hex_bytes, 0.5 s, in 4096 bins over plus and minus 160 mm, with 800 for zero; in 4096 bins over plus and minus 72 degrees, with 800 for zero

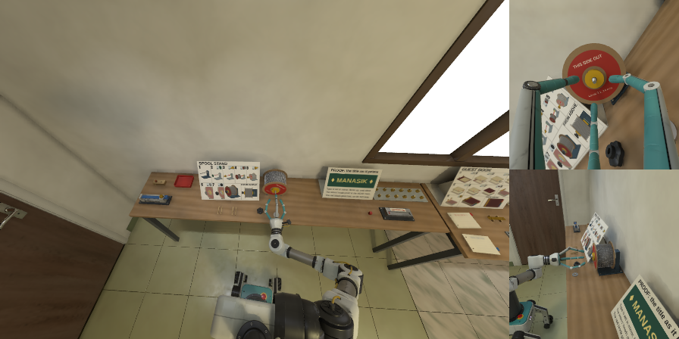R 133 1009 526, 5 3 100, -1 100 -3, 69, tips 0 -40 199, 35 20 200, -36 21 199. Base. Camera 1906, 0 79 61, 100 0 0

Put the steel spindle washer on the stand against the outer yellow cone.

82684379A69C84483DBD58008288017CB7D77FD8307DE801800800800
